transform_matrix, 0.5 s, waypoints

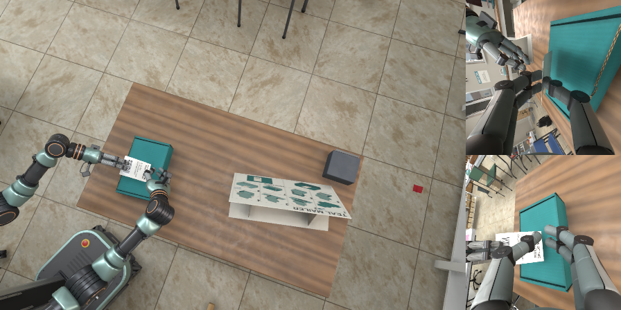R 749 -116 159, 35 66 -67, 36 -75 -55, 4, tips 0 -11 145, 12 10 146, -12 10 146. L 680 -4 164, 41 -76 -50, -23 44 -87, 0, tips 0 6 145, 12 -8 146, -12 -7 146. Base. Camera 781 -491 1327, 18 17 -97, 67 -74 -1
right matrix: 0.865 0.359 0.351 0.749 0.047 -0.754 0.655 -0.116 0.500 -0.550 -0.669 0.159; gripper: 0.004; thumb: 0.000 -0.011 0.145; index: 0.012 0.010 0.146; middle: -0.012 0.010 0.146
left matrix: -0.881 -0.231 0.414 0.680 -0.474 0.444 -0.761 -0.004 -0.008 -0.866 -0.500 0.164; gripper: 0.000; thumb: 0.000 0.006 0.145; index: 0.012 -0.008 0.146; middle: -0.012 -0.007 0.146
base: 0.000 0.000 0.000

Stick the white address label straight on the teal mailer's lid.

right matrix: 0.865 0.359 0.350 0.729 0.047 -0.753 0.656 -0.080 0.499 -0.551 -0.669 0.114; index: 0.012 0.009 0.146
left matrix: -0.896 -0.271 0.352 0.684 -0.443 0.591 -0.674 -0.009 -0.025 -0.760 -0.649 0.105; thumb: 0.000 -0.002 0.141; index: 0.012 0.000 0.143; middle: -0.012 0.001 0.143
